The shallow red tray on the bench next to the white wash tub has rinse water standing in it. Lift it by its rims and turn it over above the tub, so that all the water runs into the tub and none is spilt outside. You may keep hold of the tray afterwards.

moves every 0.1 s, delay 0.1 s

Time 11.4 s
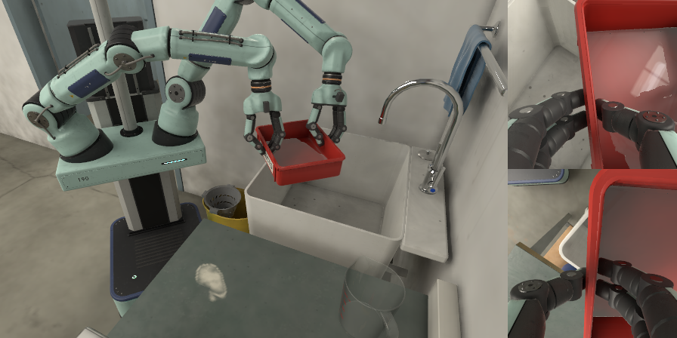C535 R513628459508597477597498524000t500490676i515511678m485511678e419557472 L561628471492593463403485482000t500509675i515488677m485488677e495524533

R499499500
L500499500
hold
R500499502 L501499502
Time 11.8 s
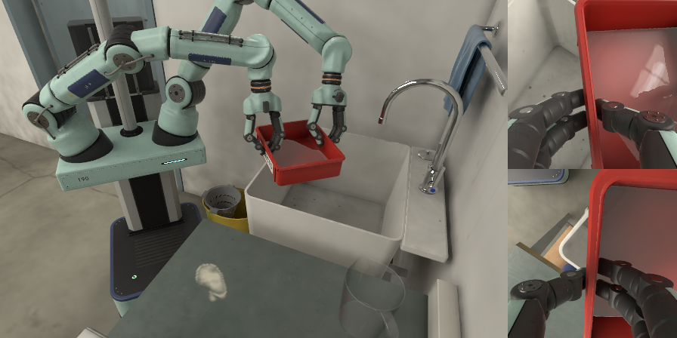C535 R513628459508597477597498524000t500490676i515511678m485511678e419556472 L561628470492593463403485482000t500509675i515488677m485488677e495524533

R502500506 L503499505
R504501512502501500500 L506498511502501500500
R507502519506502500500 L508498516506502500500
R509503525510503499500 L510497521510503499500
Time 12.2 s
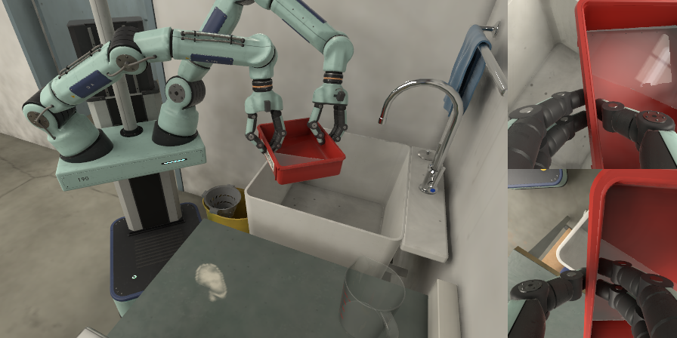C535 R515628465508598481597497522000t500490676i515511678m485511678e421559474 L563628475492594467403486483000t500509675i515488677m485488677e496525533

R510505529514503498500 L512495524514503498500
R510504530516502497500 L511493525516503497500
R509503531517502497500e502510488 L510492524517503497500e504503497
R508503530517502497500 L509492523517503497500
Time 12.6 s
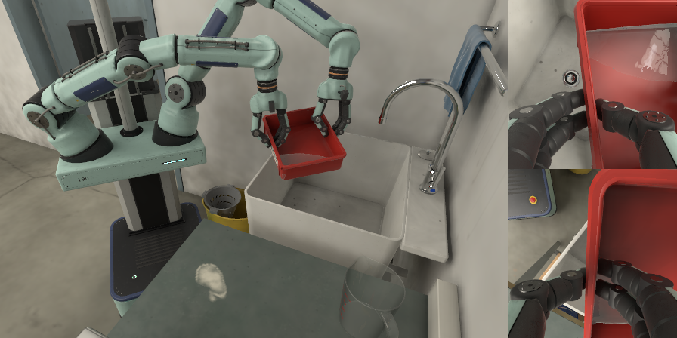C535 R519630476510599500598490518000t500490676i515511677m485511678e423563474 L567626484494599486402492485000t500509675i515488677m485488677e497525531

R508502527516502496500 L509492522517502497500
R508501524516502496500 L508490518516501497500
R507499521515501497500 L507489516516501497500
R507498519514501497500 L507489513515501497500t500483492i500515493
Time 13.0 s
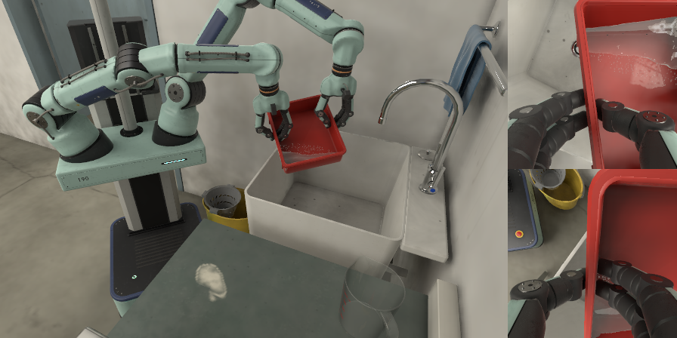C535 R523631489516595525598481511000t500490676i515511677m485511678e424568467 L571622495499599513401501486000t500509675i515488677m485488677e498526528

R507496517514501496500 L507488511514501497500
R506495514514500496500 L506487509514501497500
R505495512514500497500 L505488507514500497500
R506496510514500497500 L506489504513500497500
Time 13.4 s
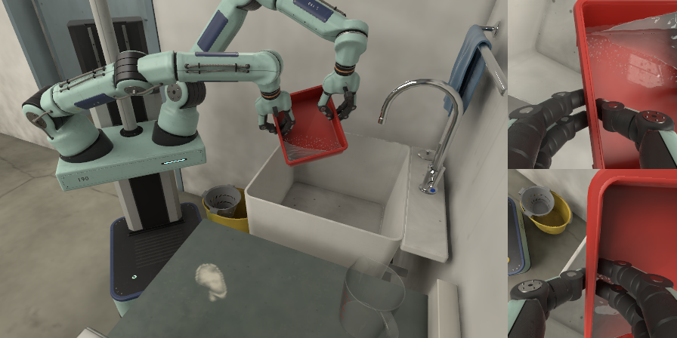C535 R527629496521588544596474506000t500490676i515511677m485511678e423571462 L574617499504595532401508488000t500510675i515488677m485488677e500527524

R505496508513500497500 L505489503513500497500
R504495507513500497500 L504488501514500497500
R504495507513500496500 L504489500514500497500
R504495506514500497500 L504490499514501497500
